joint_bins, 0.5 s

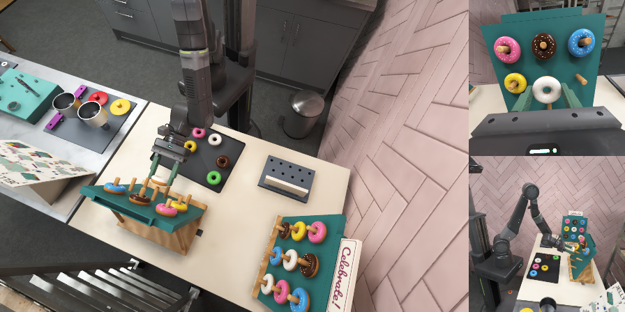R joints -38 37 112 32 -43 -17, 557 217 197, 91 25 -34, 27 -96 0, 56. Torso joints 531. Base. Camera 597 552 888, -32 -26 -91, -60 80 -1

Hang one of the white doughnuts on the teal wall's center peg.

134 141 112 122 132 130 123 128 128 128 128
